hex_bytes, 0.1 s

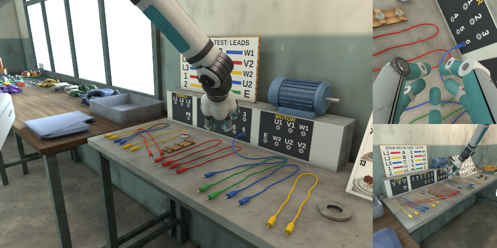R 105 260 833, 15 72 67, 89 21 -41, 29, tips 0 -23 147, 21 -7 146, 13 18 146, -13 18 146, -21 -7 147. Camera 403, 0 31 95, 100 1 0

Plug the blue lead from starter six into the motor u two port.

7547F07BF8186D55E2D19800800800800800800800800800800800800800800800
